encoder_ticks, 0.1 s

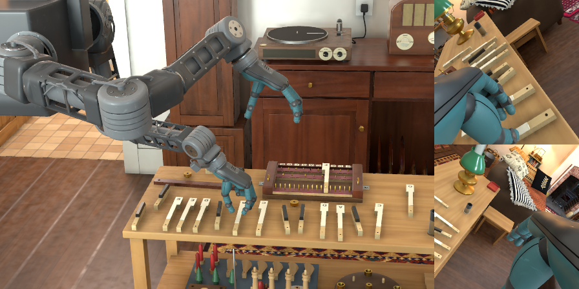R joints 82 31 -75 101 -129 87 -113, 587 -60 406, 0 0 -100, 100 0 0, 96, tips 15 -12 123, 21 106 124, 4 106 125, -13 107 122. L joints -2 13 -29 103 -11 -63 37, 468 114 52, 1 0 -100, -100 -2 -1, 20, tips 15 -29 125, 24 -64 125, 6 -65 126, -10 -40 66. Torso joints 455. Base. Camera 768 -1673 1019, -18 90 -39, 98 18 -4
2979,2396,1190,3202,577,3041,759,96,15,-12,123,21,106,124,4,106,125,-13,107,122,2026,2192,1714,3217,1921,1327,2466,20,15,-29,125,24,-64,125,6,-65,126,-10,-40,66,455,0,0,2048

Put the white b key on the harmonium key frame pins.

2980,2395,1190,3201,577,3041,758,96,15,-12,123,21,106,124,4,106,125,-13,107,122,2026,2197,1703,3183,1912,1361,2488,20,15,-29,125,24,-64,125,6,-65,126,-10,-40,66,454,0,0,2048
